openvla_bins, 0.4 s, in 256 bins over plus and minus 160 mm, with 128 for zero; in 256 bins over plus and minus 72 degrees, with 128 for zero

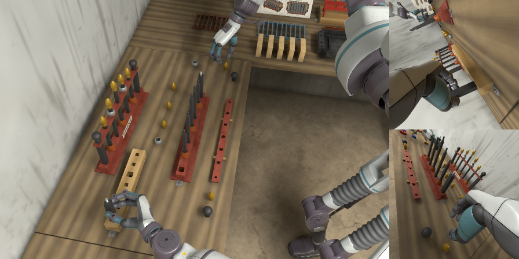R 130 -328 1635, 0 63 78, -86 40 -32, 34, tips 21 31 153, 33 85 155, 9 85 155. L -264 256 1162, -96 -2 27, -19 76 -62, 15, tips 21 -40 153, 34 -75 155, 9 -75 154. Camera 1172, 0 -63 -77

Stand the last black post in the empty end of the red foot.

128 128 128 128 128 128 73 128 128 128 128 128 128 128 128 128 128 121 119 128 128 128 0 128 128 128 127 129 128 128 129 128
